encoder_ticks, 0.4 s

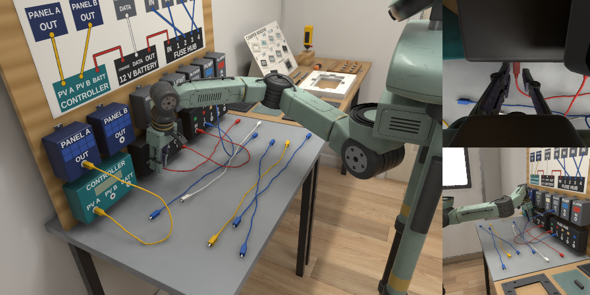R joints 33 99 -82 89 86 -90 57, 824 121 67, 25 0 -97, 0 -100 0, 24. Torso joints 590. Base. Camera 174 795 648, 45 -73 -51, -87 -49 -6
2419,3171,1117,3065,3030,1021,2699,24,590,0,0,2048

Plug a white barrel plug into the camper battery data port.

2440,3181,1134,3109,3046,1010,2703,24,591,0,0,2048
